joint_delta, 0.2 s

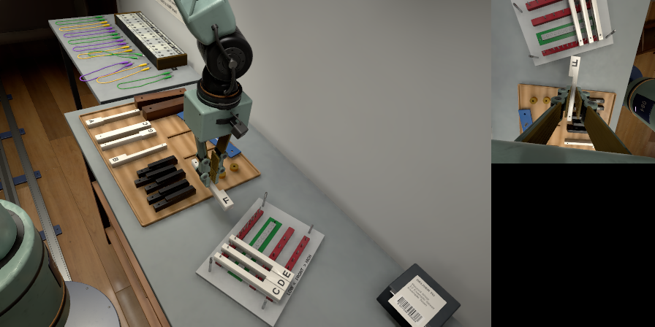R joints 20 18 132 3 31 -105, 520 -167 131, 0 3 -100, -99 14 1, 11. Torso joints 25. Base. Camera 142 -604 732, 55 48 -69, 74 -66 13

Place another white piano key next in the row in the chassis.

R550515473464506365496 B500500500
